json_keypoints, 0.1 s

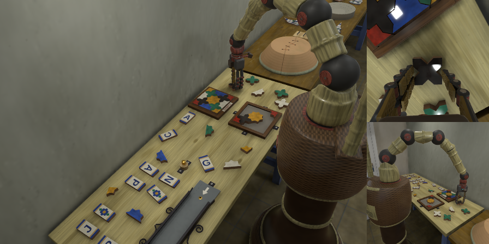R 462 -509 882, -1 1 -100, 59 -81 -1, 58. Base. Camera 252 1014 1963, 26 -70 -67, -96 -28 -8
{"arm": {"points": [462.5, -510.0, 1001.8, 438.9, -477.7, 882.1, 484.6, -540.8, 881.4]}, "base": [0.0, 0.0, 0.000]}

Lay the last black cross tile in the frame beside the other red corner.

{"arm": {"points": [452.7, -497.3, 1036.5, 431.1, -466.8, 916.8, 472.5, -526.0, 916.1]}}
